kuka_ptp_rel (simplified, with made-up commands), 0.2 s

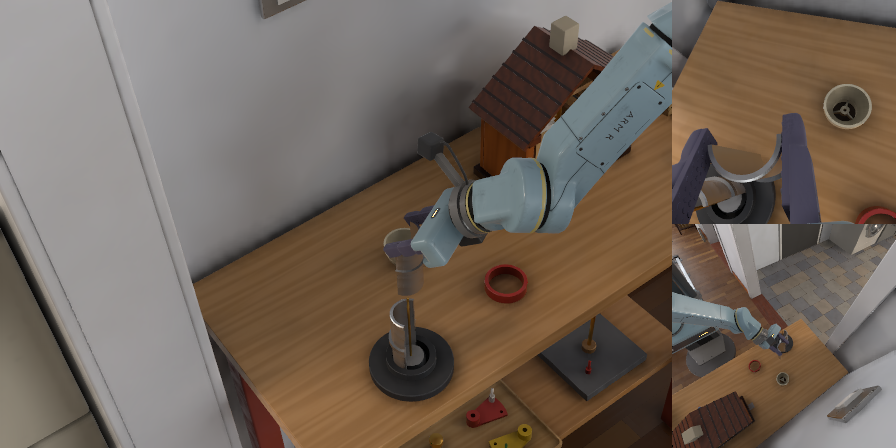R joints -11 44 43 108 65 -46 131, 570 393 163, 73 37 -58, 45 -89 0, 47. Torso joints 474. Camera -135 897 1080, 60 -34 -72, -56 -82 -9

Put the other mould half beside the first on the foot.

PTP_REL {A1 3.61, A2 -2.41, A3 3.40, A4 7.82, A5 -6.88, A6 0.08, A7 4.19}
GRIP(45.2)
